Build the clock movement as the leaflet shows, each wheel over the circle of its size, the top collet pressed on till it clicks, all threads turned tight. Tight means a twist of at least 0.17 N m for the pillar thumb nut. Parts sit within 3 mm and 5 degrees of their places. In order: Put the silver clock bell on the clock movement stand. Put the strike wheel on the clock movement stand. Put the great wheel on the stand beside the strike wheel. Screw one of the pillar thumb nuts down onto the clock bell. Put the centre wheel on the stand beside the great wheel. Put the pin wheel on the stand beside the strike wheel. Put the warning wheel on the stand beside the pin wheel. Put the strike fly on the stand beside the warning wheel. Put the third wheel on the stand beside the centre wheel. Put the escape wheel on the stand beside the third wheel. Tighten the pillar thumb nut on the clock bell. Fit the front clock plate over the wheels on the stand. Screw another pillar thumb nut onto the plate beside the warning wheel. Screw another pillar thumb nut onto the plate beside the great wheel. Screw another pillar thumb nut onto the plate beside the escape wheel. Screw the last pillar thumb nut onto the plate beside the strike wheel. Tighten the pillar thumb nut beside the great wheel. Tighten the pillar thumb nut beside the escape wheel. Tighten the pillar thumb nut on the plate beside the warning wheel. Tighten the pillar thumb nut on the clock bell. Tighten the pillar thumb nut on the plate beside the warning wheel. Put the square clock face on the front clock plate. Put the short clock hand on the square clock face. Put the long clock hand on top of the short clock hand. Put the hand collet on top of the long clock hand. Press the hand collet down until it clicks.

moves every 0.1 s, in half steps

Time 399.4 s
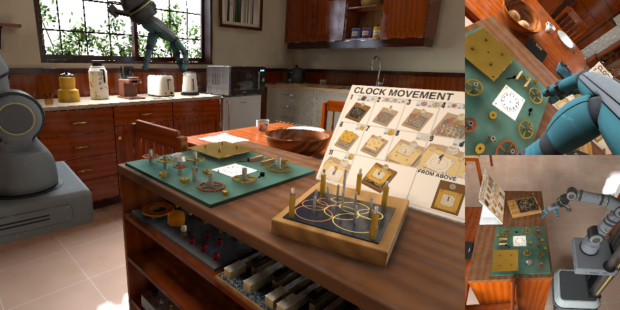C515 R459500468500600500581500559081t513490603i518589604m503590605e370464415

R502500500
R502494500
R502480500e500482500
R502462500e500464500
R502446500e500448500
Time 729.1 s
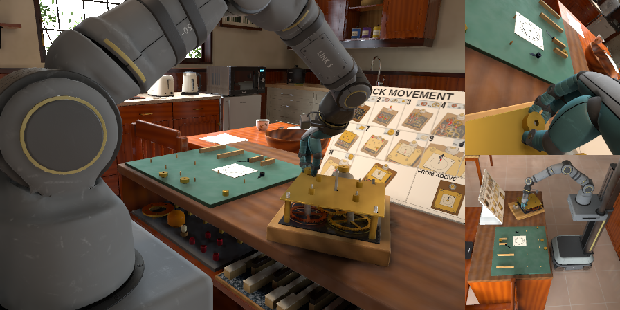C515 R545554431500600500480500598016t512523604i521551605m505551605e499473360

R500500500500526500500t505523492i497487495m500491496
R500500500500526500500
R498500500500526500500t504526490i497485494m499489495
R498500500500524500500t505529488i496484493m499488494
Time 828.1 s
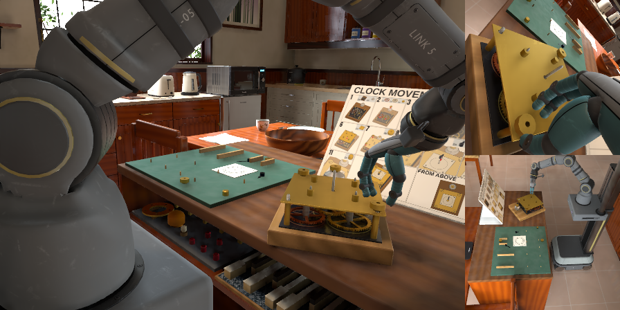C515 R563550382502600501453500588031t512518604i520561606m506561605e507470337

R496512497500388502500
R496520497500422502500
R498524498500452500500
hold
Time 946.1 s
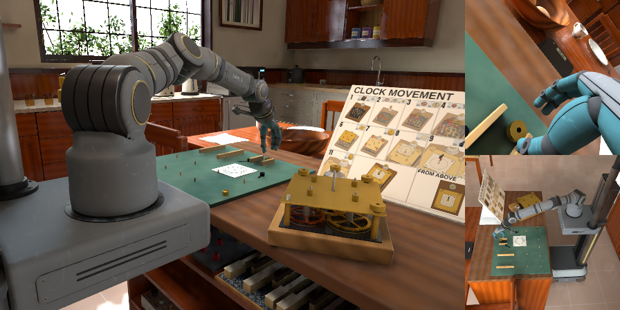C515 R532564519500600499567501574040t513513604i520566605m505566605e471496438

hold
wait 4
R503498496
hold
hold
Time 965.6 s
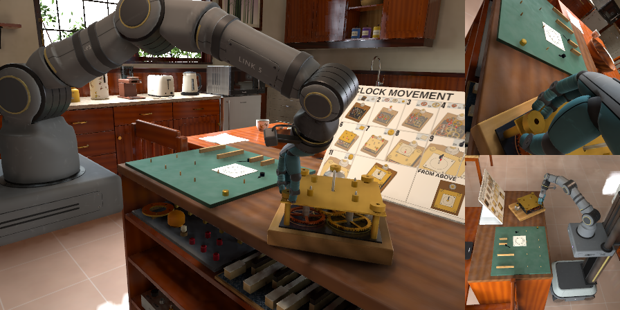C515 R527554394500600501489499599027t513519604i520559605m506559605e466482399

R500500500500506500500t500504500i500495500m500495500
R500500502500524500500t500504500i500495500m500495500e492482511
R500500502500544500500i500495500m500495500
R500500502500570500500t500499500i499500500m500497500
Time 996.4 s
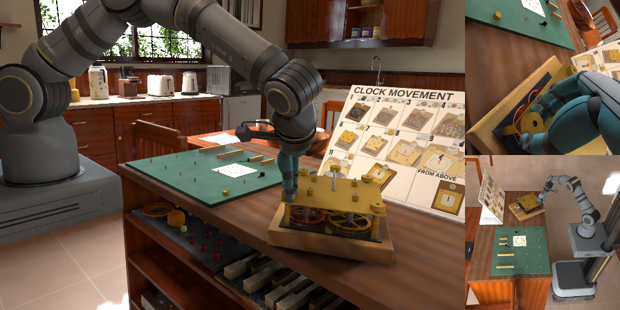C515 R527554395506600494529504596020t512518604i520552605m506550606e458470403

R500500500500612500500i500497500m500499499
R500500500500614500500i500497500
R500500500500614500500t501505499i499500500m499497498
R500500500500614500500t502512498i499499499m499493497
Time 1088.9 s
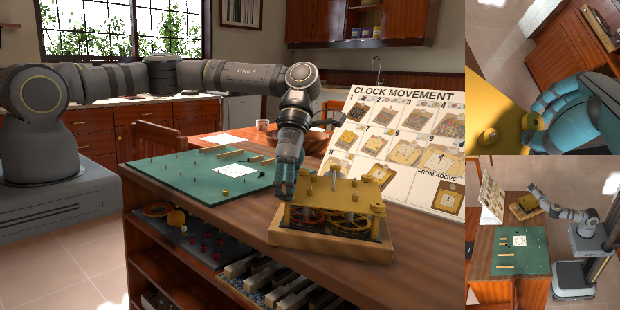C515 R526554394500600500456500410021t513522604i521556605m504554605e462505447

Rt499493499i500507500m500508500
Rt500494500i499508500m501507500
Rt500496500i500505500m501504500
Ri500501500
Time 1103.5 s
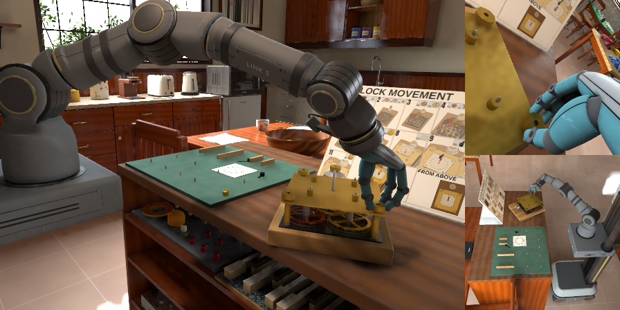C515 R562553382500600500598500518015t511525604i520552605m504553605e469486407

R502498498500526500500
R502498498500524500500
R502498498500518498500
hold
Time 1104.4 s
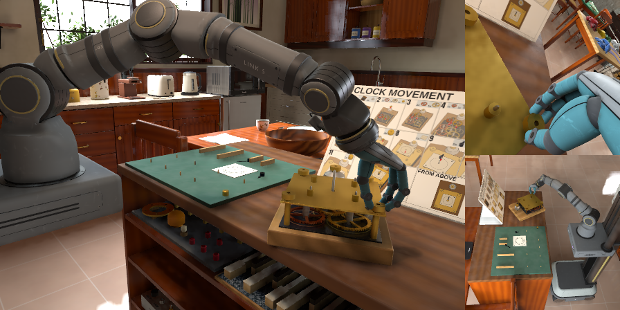C515 R562553382501600500600499504015t510525604i520552605m504553605e468484411

R502498498500518500500
R502498498500522500500
R502498498500522500500
R502498498498520500500
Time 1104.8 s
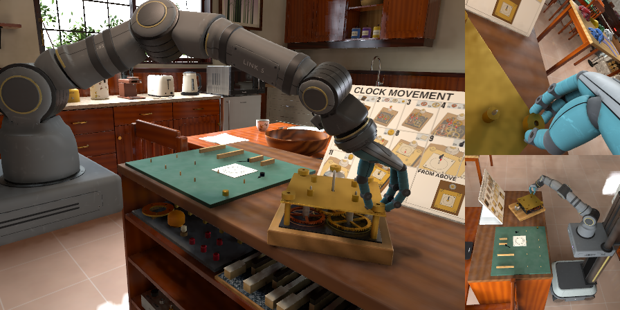C515 R562553382500600500600500494015t510525604i520552605m504553605e468484414

hold
Rt509531485
R500498498500504500500
hold
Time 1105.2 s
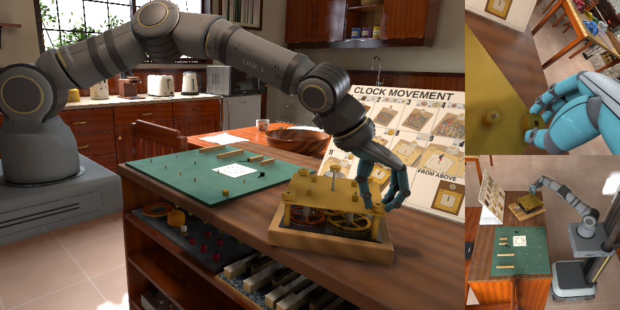C515 R562553382500600500599500489015t510525604i520552605m504553605e468484415

hold
hold
R502498498500506500500
R502498498500512500500
R502498498500518500500
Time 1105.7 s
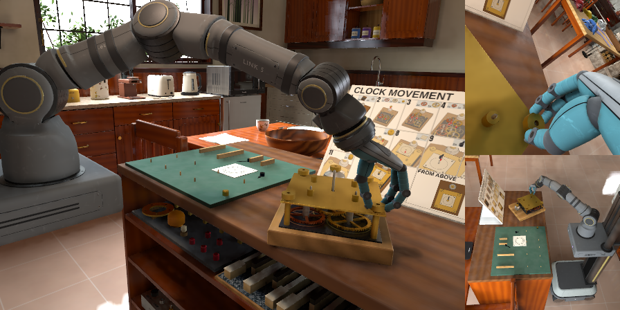C515 R562553382500600500599500486015t510525604i520552605m504554605e468485416

R500498498500522500500t510531485i497486494m501484492
R500498498500522500500
R500498498500520500500
hold
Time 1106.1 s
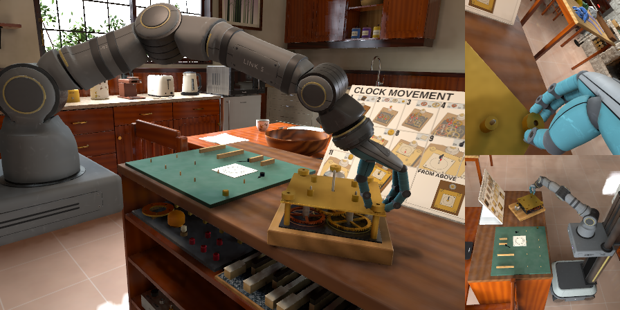C515 R562553382500600500597500476016t511525604i520553605m506554605e468485419

hold
hold
hold
R500498498498506500500
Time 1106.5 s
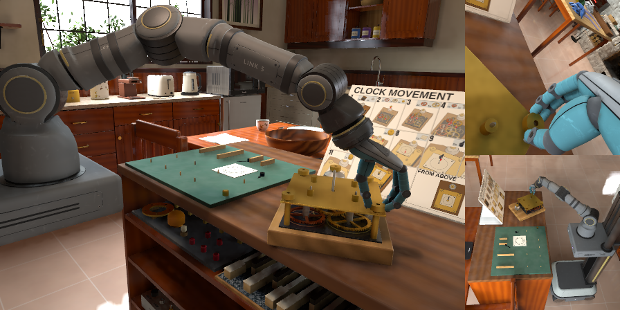C515 R562553382500600500596500473016t511525604i520552605m507554605e468486419

R500498498498512500500
R500498498500518500500t511532485
R500498498500522500500
R500498498500522500500
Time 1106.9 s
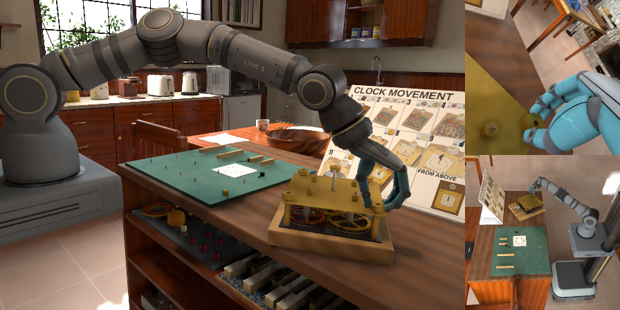C515 R562553382500600500594500466016t511525604i520552605m507554605e468487421

R500498500500520500500
R500498500500514500500
hold
hold
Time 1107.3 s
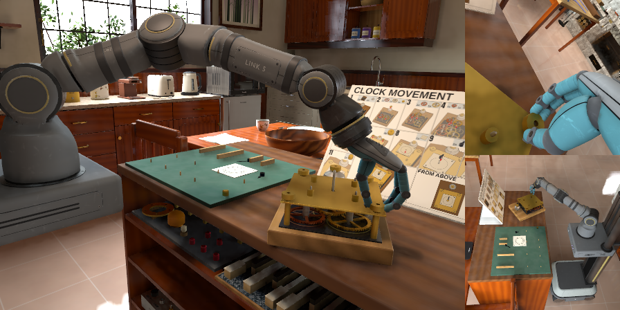C515 R562553382500600500591500459016t512525604i520552605m507554605e468488423

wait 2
Rt506517495i499493498m498491497
Rt499500500i500499500m500499500
Rt500499500i500501500m500501500
Rt500499500i499502500m501502500
Rt501499500i499502500m501502500
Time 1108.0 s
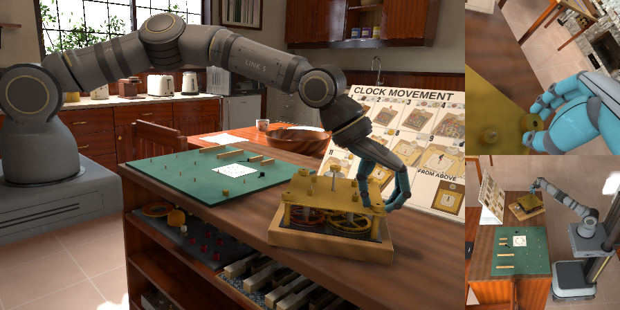C515 R562553382500600500591500458021t511522605i520554605m507556605e468489424

Rt501498500i500502500m501503500
Rt502492500i500509500m500507500
Ri500510500m499506500
Rt501496500i500506500m498504500
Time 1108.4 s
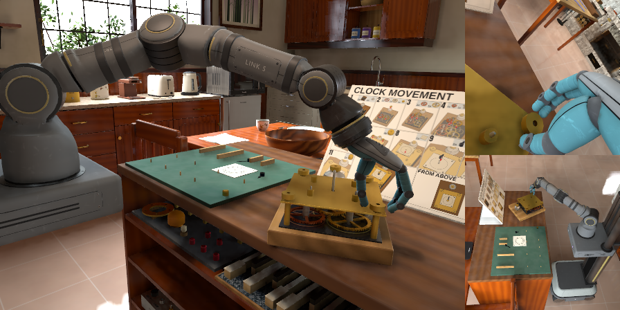C515 R562553382500600500591500458033t512516605i520562605m507562605e468489424

Ri500501500
R500488500
R500470500
R500454514500488500500
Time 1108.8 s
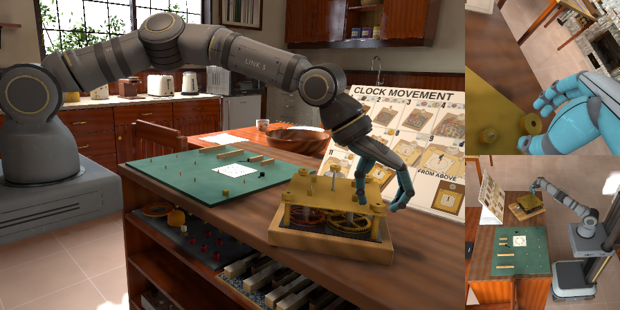C515 R562552382500600500591500458035t513516605i520563605m506563605e468488424

R499448536500466500500
R500452559500444500500e482456487
R500462573500428500500e483458479
R500472571500428500500e489470478
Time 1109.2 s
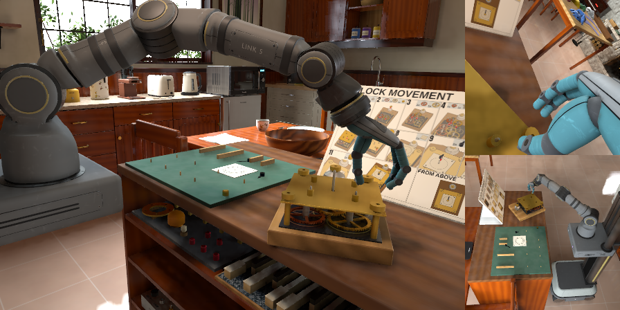C515 R562544389500600500598500481035t513516605i520563605m506563605e465482422

R500480559500440500500e493478479
R500488540500458500500
R501492524
hold
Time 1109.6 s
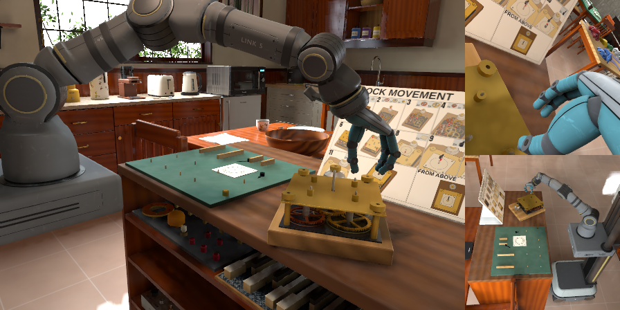C515 R562542397500600499600500508035t513516605i520563605m506563605e465479419

hold
R500500500
hold
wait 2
B504499500
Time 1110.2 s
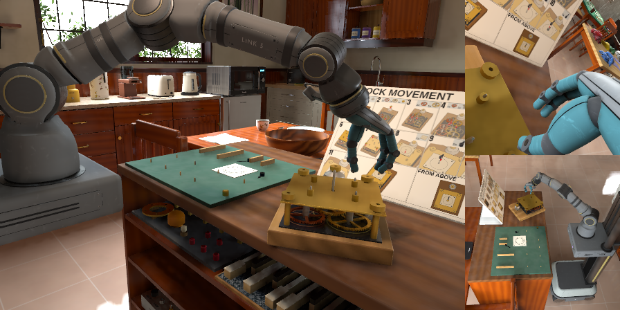C515 R562542397500600500600500509035t513516605i520563605m506563605e465479419

B515498500
B527496500
B531495500
B523496499
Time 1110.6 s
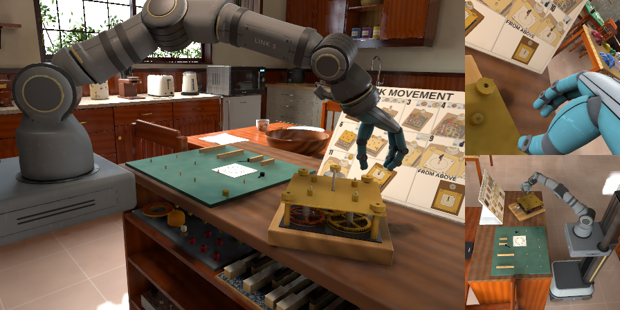C515 R570542402500600500600500509035t513516605i520563605m506563605e472479424

hold
hold
hold
hold
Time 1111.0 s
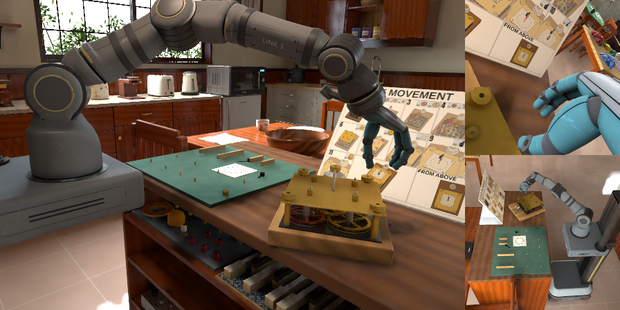C515 R571542403500600500600500509035t513516605i520563605m506563605e474479425

hold
hold
hold
R499498510500490500500t500501500i500499500m500499500
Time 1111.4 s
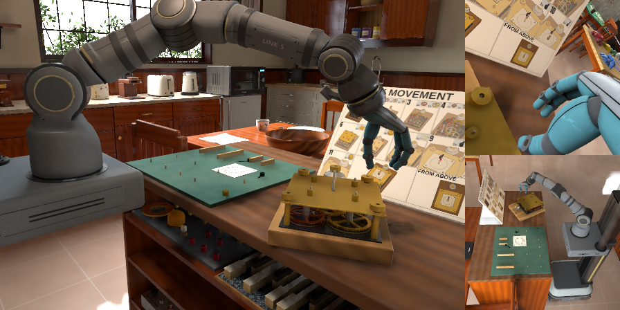C515 R572542403500600500600500509035t513516605i520563605m506563605e474479425

R499500522500478500500
R501498540500460500500
R500500557500444500500t500501500
R499498568500432500500
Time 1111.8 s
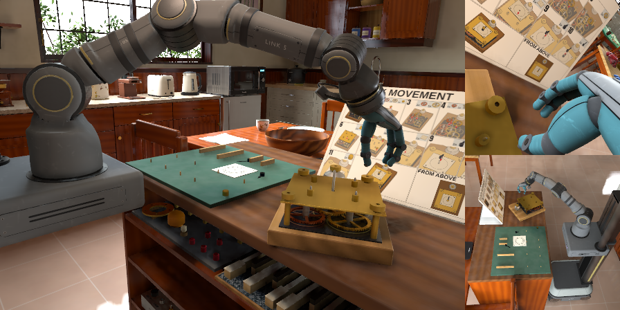C515 R572542408500600499597500526033t513517605i520562605m506562605e474479423

R499502568502430500500
R498514556502444500500
R499526538502462500500
R499524520
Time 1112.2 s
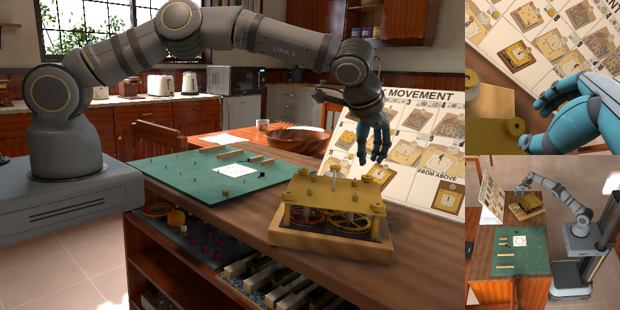C515 R571544418500600500582500557032t513517605i520562605m506562605e477483420

hold
R500506502
hold
hold
hold
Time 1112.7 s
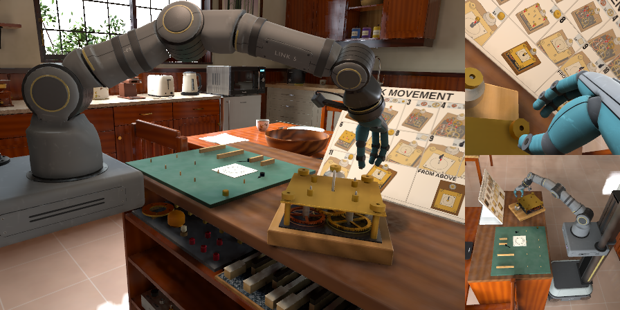C515 R571546418500600500581500558032t513517605i520562605m506562605e477484420

R500510500
R502522502
R502530502
R502532500
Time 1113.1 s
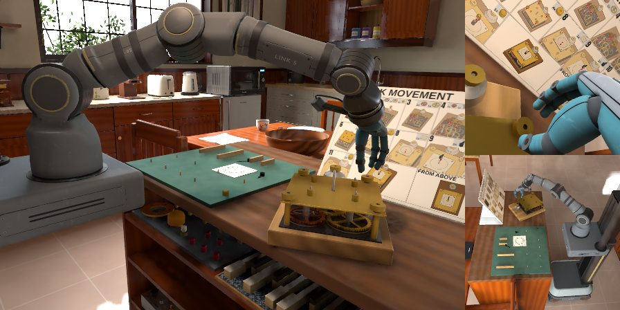C515 R571548418500600500581500558032t513517605i520562605m506562605e478485419

R500530500500498498500
R500526500
R500518502
R500510500
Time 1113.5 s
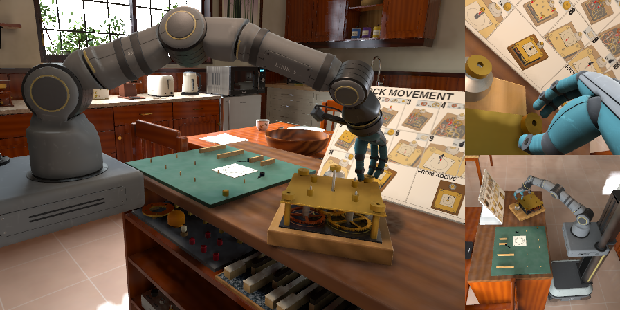C515 R572553418500600500581500559032t513517605i520562605m506562605e479487419

hold
hold
hold
R500498502500494500500
R500498502500490500500
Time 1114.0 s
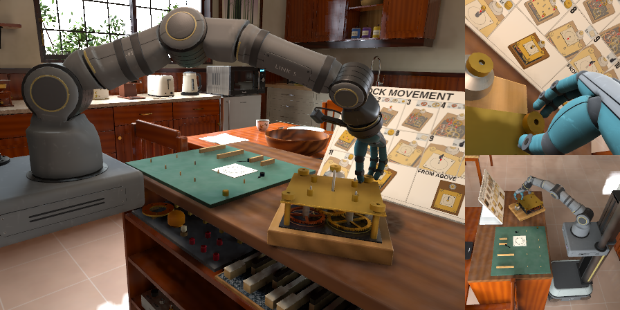C515 R572553418500600500581499559032t513517605i520562605m506562605e479487419

R500498500500484500500
R500500500500484500500
R500500500500486502500
hold
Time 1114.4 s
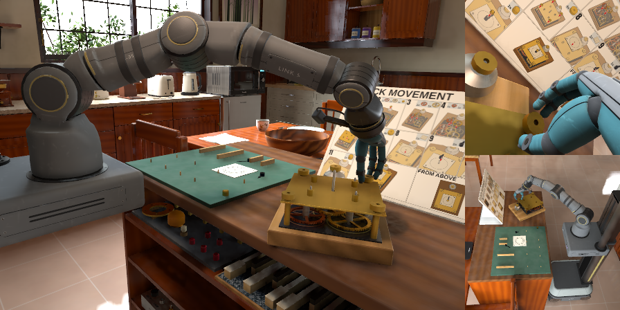C515 R572553418500600500575500566032t513517605i520562605m506562605e480489417

hold
hold
hold
Rt500503500i500498500m500497500
Rt500505500i500496500m500495500
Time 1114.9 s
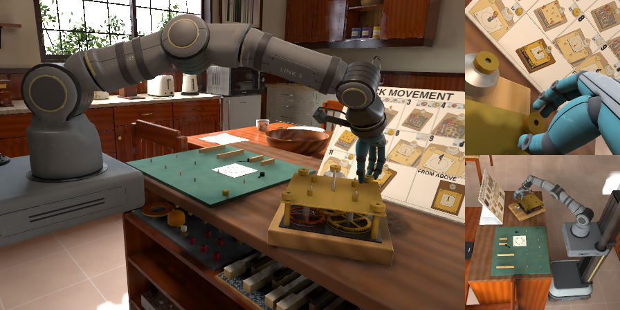C515 R572553418500600500574500567032t513517605i520562605m506561605e480490417

Rt500505500m500495500
Rt500505500i500496500m500495500
Rt500505500i500496500m500495500
Rt500504500i500496500m500494500
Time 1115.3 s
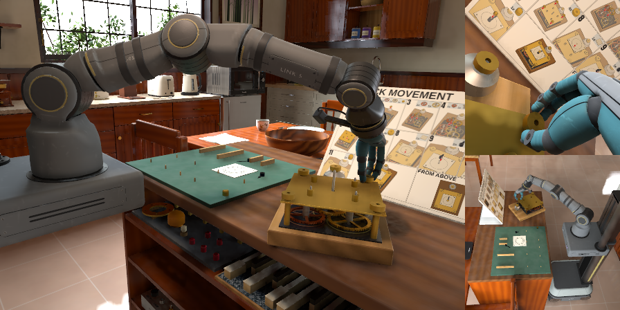C515 R572553418500600500574500567021t513523605i520557605m506556606e480490417

Rt500500499i500496500m500500499
Rt500506498i500498499m500496498
Rt502519494i499493498m499490496
Rt503530488i498488496m499485494
R500498500498500498500t502524491i499490497m499488495
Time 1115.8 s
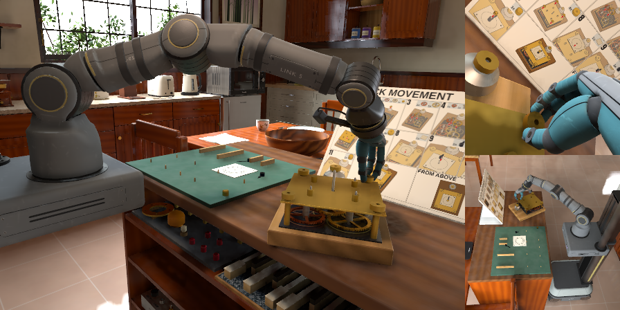C515 R572553418500600500574500567017t513525604i520555605m505554605e480490417

hold
hold
R502498500500500500500i498490497
hold
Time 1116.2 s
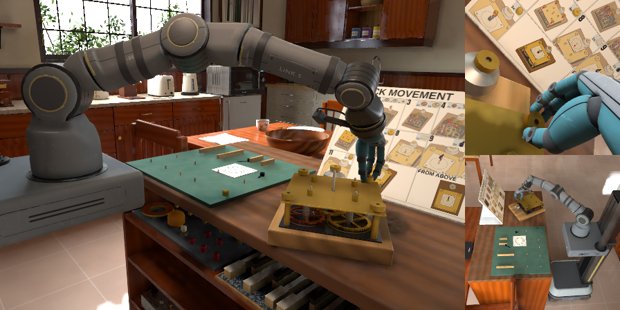C515 R572553418500600500574500567016t513526604i520555605m505554605e480490417

Rt503524491i498489497m500488495
Rt503527489i498487496m500486494
R500498500500504500500t504531485i498485494m500484492
R500498500500508500500m499485493
R500498502500514500500t503528487i498487495m499486493
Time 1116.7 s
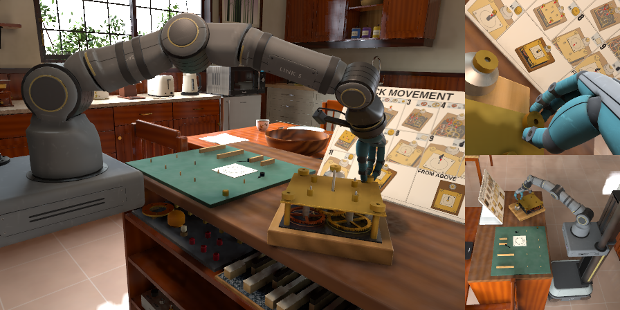C515 R572553418500600500575500566016t513526604i520554605m506554605e480489417

R500498502500520500500t503522492i498490497m499489496
R502498500500524500500t502523491i498489497m500488495
R502498500500526500500t502522491i498490497m500489495
R502498500500526500500t502525489i497488496m500487494
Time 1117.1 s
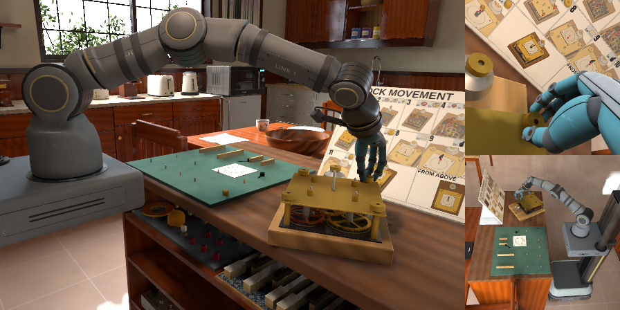C515 R572553418500600500582500557016t513526604i521554605m504554605e478486419

R502498500500526500500t503528487i497487495m500486493e490486527
R502498500500526500500t503531485i497485494m500485492
R500498500500528500500m500485493
R502498500500526500500
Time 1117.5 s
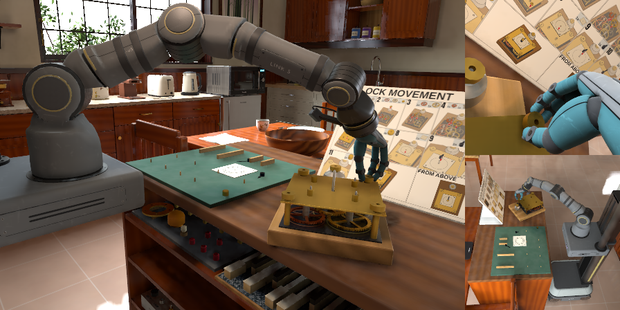C515 R572553418500600500589500546016t513526604i520554605m504553605e477484423

R500498500500524500500
R500498500498518500500t503528488i498487495m500487494
Rt503531485i498485494m500485493
Rt503528487i498486495m500487494
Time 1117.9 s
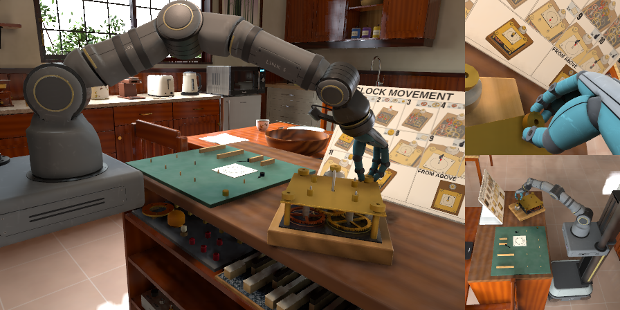C515 R572553418500600500594500534016t513526604i520554605m505554605e476483426

Rt502522492i498490497m500490496
hold
hold
R500498500500504500500i499489496
R500498500500510500500
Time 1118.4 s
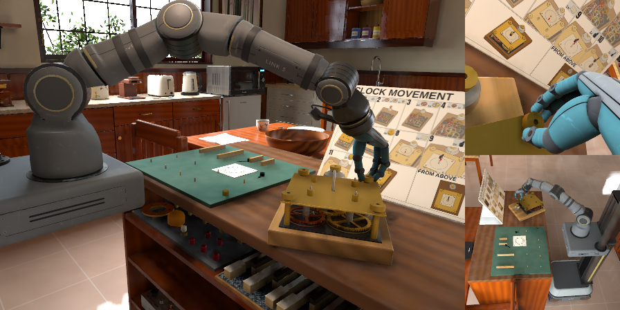C515 R572553418500600499594500533017t513525604i520555605m505554605e476483426

R500498500500518500500
R500498500500522500500
R500498500500526500500
R500498500500526500500
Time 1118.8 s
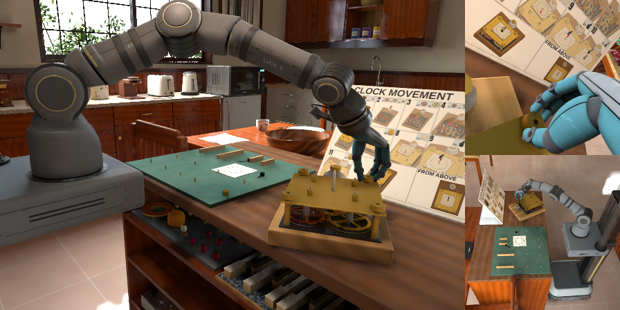C515 R572553418500600499598500522017t512525604i520554605m506554605e475482429

R500498500500526500500
R500498500500526500500
R500498500500526500500
R500498500500526500500
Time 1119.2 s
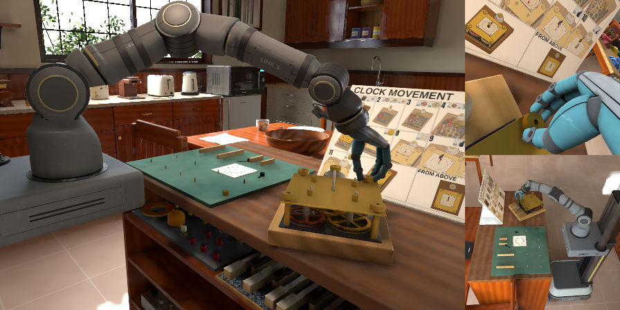C515 R572553419500600500600500508017t512525604i520554605m506554605e474482433

R500498500500524500500
R500498500500520500500
R500498500500514498500
hold
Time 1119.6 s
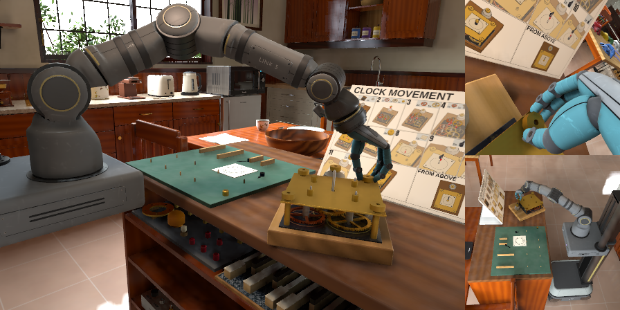C515 R572553419500600500600500497017t512525604i520554605m506554605e473483436

hold
hold
Rt504523491
hold
R500498500500502500500
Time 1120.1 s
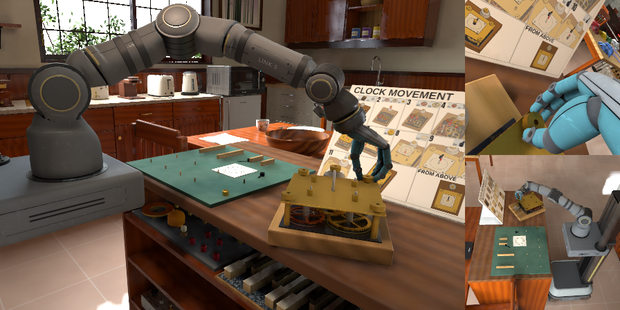C515 R572553419500600500600500496017t512525604i520554605m506554605e473483436

R500498500500508500500
R500498500500514500500
R500498500500520500500
R500498500500524500500
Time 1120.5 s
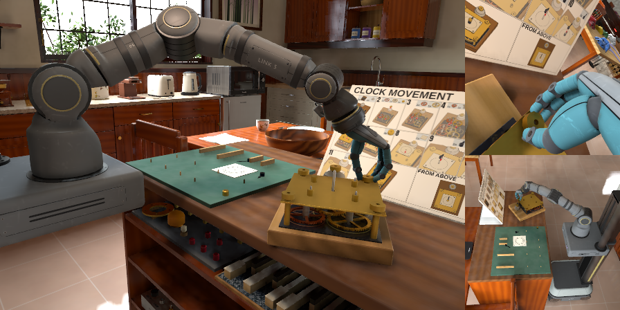C515 R572553418500600500600500491016t513525604i520554605m506554605e473484438

R500498500500526500500
R502498500500526500500
R500498500500526500500
R500498500500526500500
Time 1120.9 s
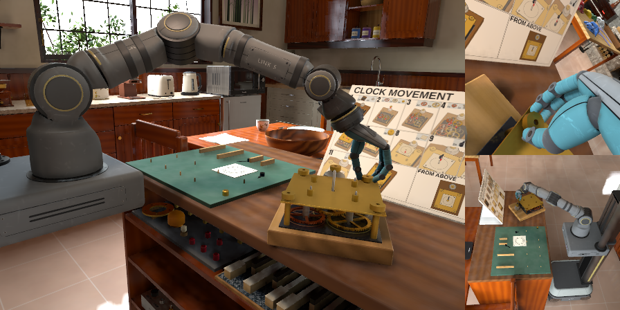C515 R572553419500600500598500478017t513525604i520554605m506554605e472486442

R500498500500526500500t504524490i497488496m499489495
R500498500500526500500t504523491i497489496
R500498500498522500500
R500498500498518500500
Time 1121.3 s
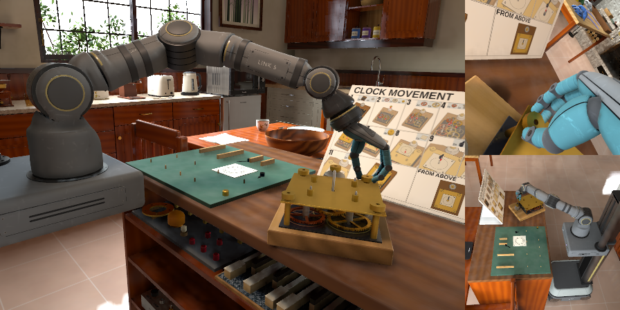C515 R572553419500600500593500463017t514525604i519555605m505553605e472489445

hold
hold
hold
Rt502523492m500490496
hold
